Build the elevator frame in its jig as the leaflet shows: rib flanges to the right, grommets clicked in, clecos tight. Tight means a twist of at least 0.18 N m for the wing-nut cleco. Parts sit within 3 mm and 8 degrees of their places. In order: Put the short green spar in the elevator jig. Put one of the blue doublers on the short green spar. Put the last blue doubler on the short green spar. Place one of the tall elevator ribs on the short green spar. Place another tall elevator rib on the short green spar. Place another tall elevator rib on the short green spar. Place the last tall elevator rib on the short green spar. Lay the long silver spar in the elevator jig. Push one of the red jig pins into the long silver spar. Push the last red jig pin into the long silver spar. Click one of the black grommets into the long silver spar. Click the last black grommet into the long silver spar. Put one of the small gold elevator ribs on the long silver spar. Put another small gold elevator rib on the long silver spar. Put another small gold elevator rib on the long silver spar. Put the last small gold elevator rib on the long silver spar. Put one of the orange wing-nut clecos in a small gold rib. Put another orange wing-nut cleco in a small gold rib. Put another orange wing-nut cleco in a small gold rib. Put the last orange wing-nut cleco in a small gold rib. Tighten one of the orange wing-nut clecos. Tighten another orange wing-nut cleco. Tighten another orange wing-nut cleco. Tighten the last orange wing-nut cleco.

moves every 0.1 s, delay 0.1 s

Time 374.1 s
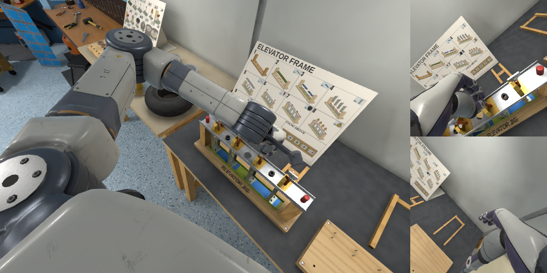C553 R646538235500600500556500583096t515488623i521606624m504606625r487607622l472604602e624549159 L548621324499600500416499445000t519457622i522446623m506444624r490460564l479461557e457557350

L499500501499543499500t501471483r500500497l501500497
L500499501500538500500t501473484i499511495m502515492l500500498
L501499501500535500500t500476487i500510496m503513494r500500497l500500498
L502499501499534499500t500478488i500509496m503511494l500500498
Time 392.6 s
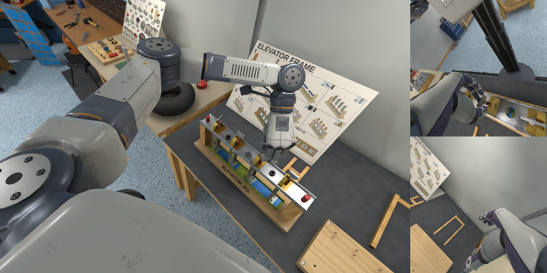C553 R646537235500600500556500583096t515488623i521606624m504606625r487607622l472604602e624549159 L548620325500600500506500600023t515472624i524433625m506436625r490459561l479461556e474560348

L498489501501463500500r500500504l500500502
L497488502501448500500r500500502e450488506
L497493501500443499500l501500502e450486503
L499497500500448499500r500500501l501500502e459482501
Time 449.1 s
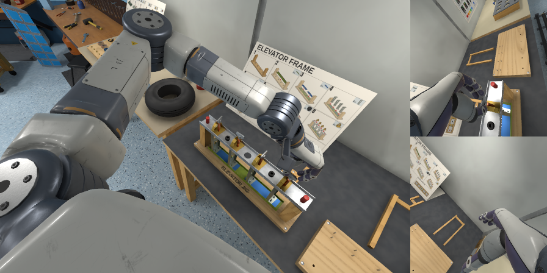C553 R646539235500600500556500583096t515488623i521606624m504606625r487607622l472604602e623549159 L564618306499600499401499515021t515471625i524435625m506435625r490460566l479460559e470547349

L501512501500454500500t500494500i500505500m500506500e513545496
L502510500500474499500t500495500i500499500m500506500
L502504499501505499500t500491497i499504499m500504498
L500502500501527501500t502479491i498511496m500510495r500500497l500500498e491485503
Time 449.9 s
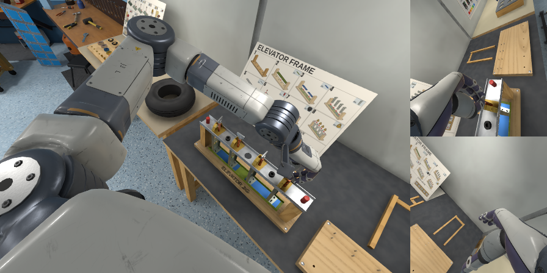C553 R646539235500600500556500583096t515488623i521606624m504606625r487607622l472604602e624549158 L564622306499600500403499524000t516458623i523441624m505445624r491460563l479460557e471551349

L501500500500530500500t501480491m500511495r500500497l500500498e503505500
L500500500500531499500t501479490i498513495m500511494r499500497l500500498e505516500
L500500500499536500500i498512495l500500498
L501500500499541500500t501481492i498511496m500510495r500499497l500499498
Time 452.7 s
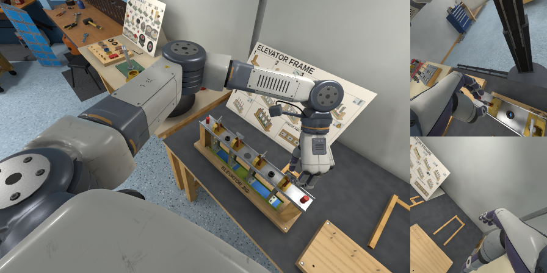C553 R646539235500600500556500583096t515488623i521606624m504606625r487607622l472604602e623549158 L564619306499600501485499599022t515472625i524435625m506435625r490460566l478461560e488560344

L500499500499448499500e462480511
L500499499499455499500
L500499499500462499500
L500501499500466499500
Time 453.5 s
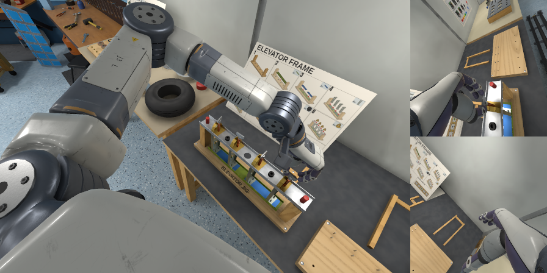C553 R646539235500600500556500583096t515488623i521606624m504606625r487607622l472604602e623549158 L564619306499600500403499523022t515472625i524435625m506435625r490460566l478461560e471545349

L500500501500457500500e506541499
L501502501501449499500
L502509501501446499500
L502512499501454500500t500494500i500504500m500505500e538519488
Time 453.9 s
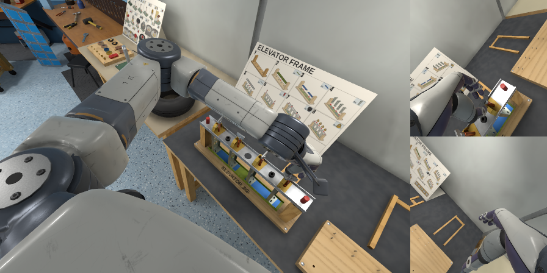C553 R646539235500600500556500583096t515488623i521606624m504606625r487607622l472604602e624549158 L564620306500600499409500459022t515472625i524435625m506435625r490460566l478461560e474561348

L501508499501474500500
Lt500494500i500504500m500505500
Lt500495500i500504500m500505500
L498500501500500501500t500495500i500504500m500505500
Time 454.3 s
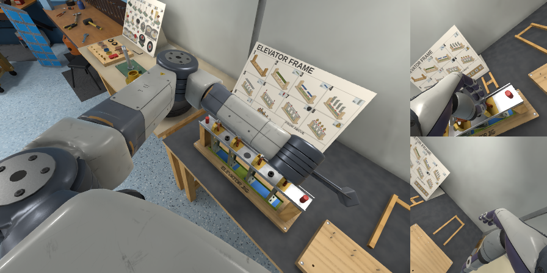C553 R646539235500600500556500583096t515488623i521606624m504606625r487607622l472604602e623549158 L564622306501600500427501431012t515466625i524439625m506440625r490460566l478461560e483566345

L500500500t500495500i500504500m500505500
Lt500494500i500505500m500505500
Lt500499499i500505500m500505500
Li500505500m500500499
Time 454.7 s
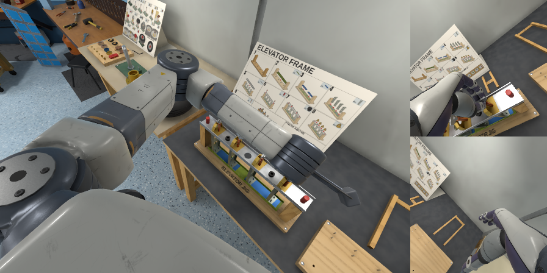C553 R646539235500600500556500583096t515488623i521606624m504606625r487607622l472604602e623549158 L564622306500600500427500431003t514463625i524444625m507445626r490460566l478461560e484566345

Lt501490497i499502499m500503498
Lt503472490i497509496m499510494r500500498l501500498
Lt506458479i496516492m498518490r500500497
Lt507455473i495521489m497522487l501499497
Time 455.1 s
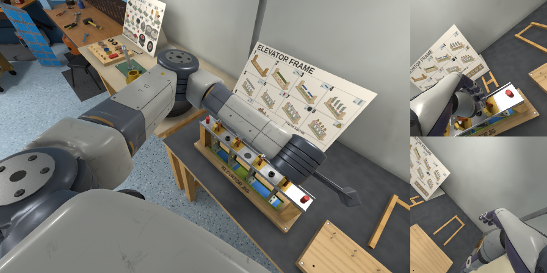C553 R646539235500600500556500583096t515488623i521606624m504606625r487607622l472604602e623549158 L564622306500600500427500431000t514459624i524445625m507445625r490460565l479461559e484566345

Lt507458474i495522489m497523486r500500497l501500497
Lr500500497
Ll500500498
Lr500500497l500500498
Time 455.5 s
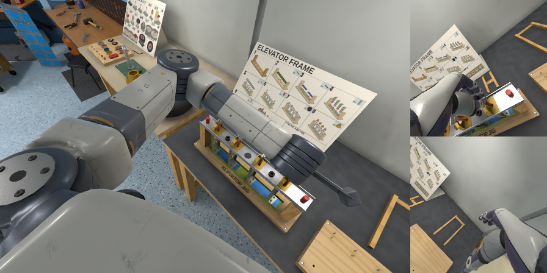C553 R646539235500600500556500583096t515488623i521606624m504606625r487607622l472604602e623549158 L564622306500600500427500431000t514458624i523446625m507445625r490460561l479461556e484566345

L500502500500508500500
L501502500500528500500r500499497l500499498
L501503500500545501500e466487511
L500503500499552501500
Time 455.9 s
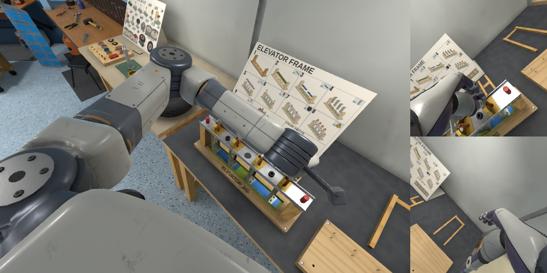C553 R646539235500600500556500583096t515488623i521606624m504606625r487607622l472604602e623550159 L564622306500600501412500453000t514458624i523445625m507446625r490460558l479460553e480565346

L500503499499550500500i496522488r500499498l500499498e478474506
L500503499499543500500
L500503499499537500500
L500503500499533500500r499498499l500499499
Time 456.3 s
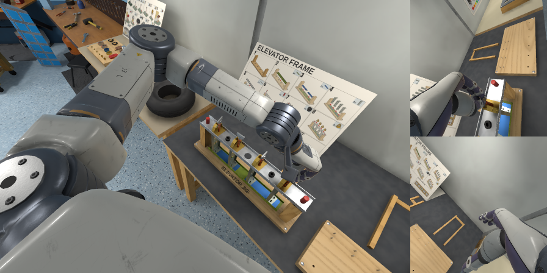C553 R646540235500600500556500583096t515488623i521606624m504606625r487607622l472604602e623550158 L564622306499600501402499518000t515458624i523445625m507446625r490459556l478459551e471555349

L501503500499531499500
L501503499499529500500
L501503499499528500500
L501502499499527500500
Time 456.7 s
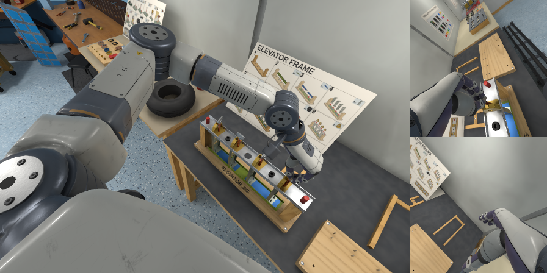C553 R646539235500600500556500583096t515488623i521606624m504606625r487607622l472604602e624550158 L564622306500600501421499562000t516459624i523445625m507447625r490457556l478458551e472555349

L501502498499528500500
L501502498500528500500t504458474e516512496
L500503498500528500500m498519488
L500503498500528500500
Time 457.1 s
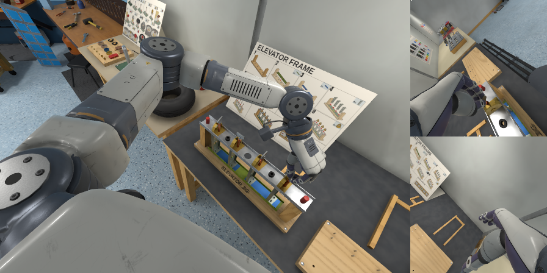C553 R646539235500600500556500583096t515488623i521606624m504606625r487607622l472604602e623549158 L564622306500600501447500585000t517459624i523444626m506449625r490457556l478458551e476560348

L500503498499528501500
L500503499499528501500
L500503499500528500500t502458474i496525487m499517489e525504491
L500503498500528500500
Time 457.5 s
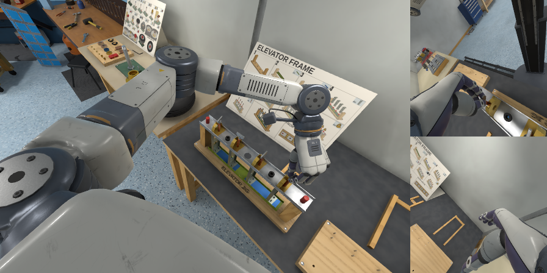C553 R646539235500600500556500583096t515488623i521606624m504606625r487607622l472604602e623549158 L564622306500600500484500599000t517459624i523443626m506450624r490457556l478458551e484564345

L500503498500528500500
L500503499500526500500t500458474m499514490e522500490
L500503499500520501500
L499503499500514501500t498458474i496527486m499512492
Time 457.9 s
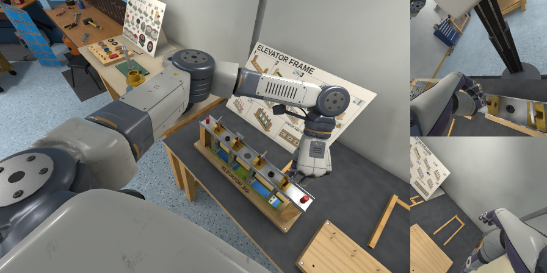C553 R646539235500600500556500583096t515488623i521606624m504606625r487607622l472604602e623549158 L564622306501600500521500598000t519459624i522442626m506452623r490457556l478458551e493564341

L499503499500511501500
L499503499500510500500
L499503500500510500500
L499503500500510500500t496458474m498511493
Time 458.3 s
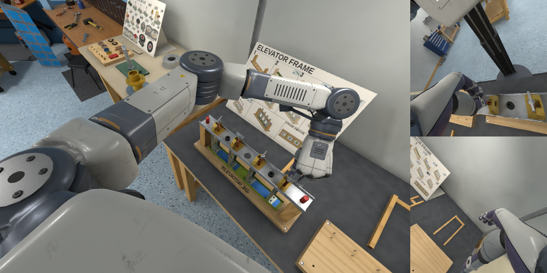C553 R646539235500600500556500583096t515488623i521606624m504606625r487607622l472604602e623550158 L564622306500600500535500594000t520459625i523442626m506452623r490457556l478458551e498564339

L499503500500510501500
L499503500500510501500t495458474
L498503500500510500500e509494496
L498503500500510500500t493458474i495528486m498510494
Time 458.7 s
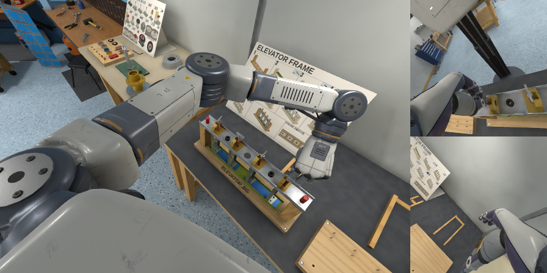C553 R646539235500600500556500583096t515488623i521606624m504606625r487607622l472604602e623550158 L564622306500600500547500589000t520459625i523442626m507452623r490457556l478458551e501564337

L498503500500510500500
L499503500500510500500
L499503500500510500500
L499503500500511501500
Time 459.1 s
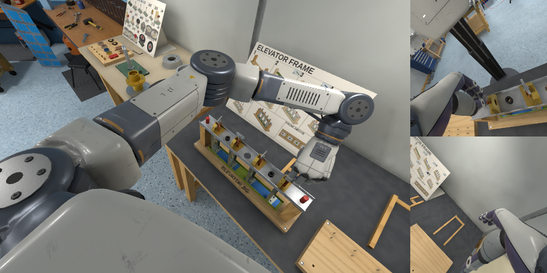C553 R646539235500600500556500583096t515488623i521606624m504606625r487607622l472604602e623550158 L564622306500600500557500582000t520459625i524442626m505453623r490457556l478458551e503562336

L500500501500497500500
Lt492458473i494527486m500508495
hold
hold
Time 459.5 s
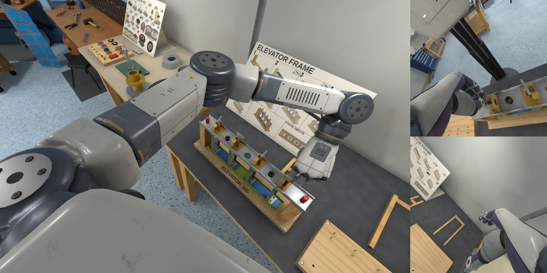C553 R646539235500600500556500583096t515488623i521606624m504606625r487607622l472604602e623550158 L564622306500600500556500583000t519459624i524442626m504452623r490457556l478458551e503562336

Lm501510494
L499501500500495500500t496478490i497514495m501506497
L498501499500484500500t500499500i500501500m499500500e488500508
L498502500500478500500t500502500i500497500m499499500
